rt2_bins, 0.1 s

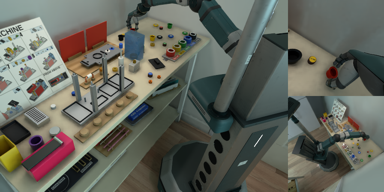R 764 268 874, 0 0 -100, 94 33 0, 51, tips 15 14 124, 24 80 126, 6 80 125. Base. Camera -496 670 1471, 69 -29 -66, -33 -94 7

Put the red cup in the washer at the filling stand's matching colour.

0 128 128 126 128 128 128 137 128 128 128 128 128 128 128 128 128 128 128 128
